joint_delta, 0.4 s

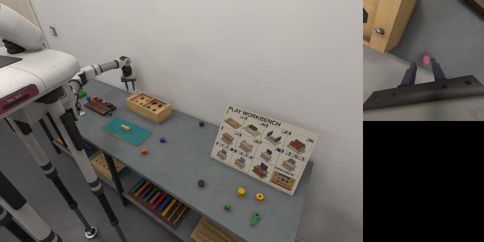R joints -39 91 93 62 87 88 131, 886 94 907, 0 -1 -100, -44 90 -1, 37. Torso joints 655. Base. Camera -287 -790 1651, 74 29 -61, 35 -94 -3

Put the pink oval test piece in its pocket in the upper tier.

R523460524440523461563500
